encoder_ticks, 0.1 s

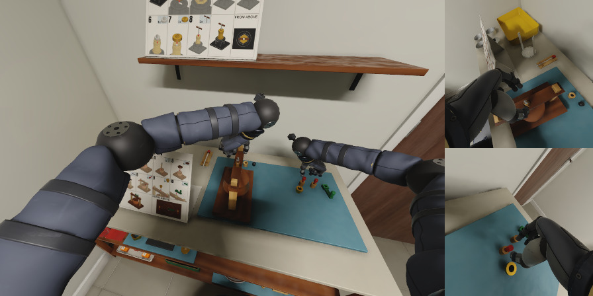R joints 84 58 -104 84 56 -89 122, 545 -491 101, 0 0 -100, 0 -100 0, 15, tips 14 25 124, 16 68 125, 6 44 74, -10 40 66, -21 39 60. L joints 98 -13 -90 67 70 -105 149, 554 -134 284, 21 -27 -94, -40 -90 17, 46, tips 15 -17 124, 23 -77 125, 6 -77 125, -10 -40 66, -21 -40 59. Torso joints 705. Base. Camera 135 -14 648, 77 -12 -63, -15 -99 0
3000,2710,866,2998,2682,1034,3439,15,14,25,124,16,68,125,6,44,74,-10,40,66,-21,39,60,3168,1902,1021,2809,2846,849,3741,46,15,-17,124,23,-77,125,6,-77,125,-10,-40,66,-21,-40,59,705,0,0,2048

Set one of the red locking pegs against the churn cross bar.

3001,2709,867,2998,2682,1033,3438,16,14,25,124,15,68,125,6,44,75,-10,40,66,-21,39,60,3161,1958,1032,2853,2854,920,3740,46,15,-16,124,23,-77,125,6,-77,125,-10,-41,65,-21,-39,59,704,0,0,2048
